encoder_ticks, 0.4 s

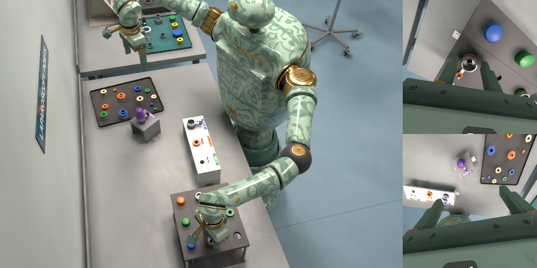R joints 135 43 -99 98 -107 127 -170, 463 -220 388, 0 0 -100, 0 -100 0, 110. L joints 97 48 -88 59 123 -108 -135, 601 427 161, 0 0 -100, -2 -100 0, 45. Torso joints 286. Base. Camera 920 810 1254, -38 -52 -76, -80 59 0
3587,2542,919,3162,825,3497,113,110,3149,2589,1051,2714,3444,814,508,45,286,0,0,2048

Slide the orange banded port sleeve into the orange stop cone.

3587,2542,919,3161,825,3497,113,110,3143,2589,1052,2713,3439,822,504,45,286,0,0,2048
